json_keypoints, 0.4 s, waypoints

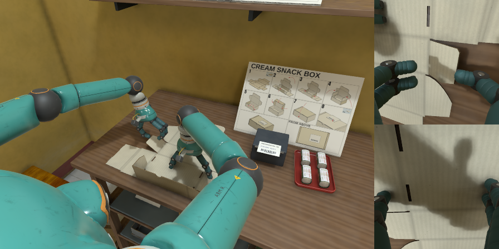R 540 -59 16, 0 0 -100, 0 100 0, 126, tips 0 -75 145, 12 74 147, -12 74 147. L 615 132 48, -1 -27 -96, 1 96 -27, 46, tips 0 32 131, 12 -32 130, -12 -32 130. Base. Camera -14 -330 676, 72 36 -59, 42 -91 -4
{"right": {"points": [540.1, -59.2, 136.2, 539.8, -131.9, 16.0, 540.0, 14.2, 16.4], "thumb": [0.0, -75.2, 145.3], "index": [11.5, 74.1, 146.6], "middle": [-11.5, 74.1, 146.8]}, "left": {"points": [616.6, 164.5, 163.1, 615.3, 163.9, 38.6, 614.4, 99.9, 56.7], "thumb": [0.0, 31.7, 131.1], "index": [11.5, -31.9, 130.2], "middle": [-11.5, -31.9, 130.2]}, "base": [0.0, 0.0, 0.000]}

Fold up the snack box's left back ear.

{"right": {"points": [539.8, -57.4, 124.2, 538.3, -128.6, 5.5, 537.9, 9.2, 2.9], "thumb": [0.0, -71.3, 146.8], "index": [11.5, 70.9, 147.8], "middle": [-11.5, 69.0, 148.8]}, "left": {"points": [618.5, 161.8, 160.8, 616.8, 158.7, 36.8, 616.3, 97.8, 54.5], "thumb": [0.0, 28.6, 131.5], "index": [11.5, -32.0, 130.0], "middle": [-11.5, -32.1, 131.0]}, "base": [0.0, -0.5, 0.000]}
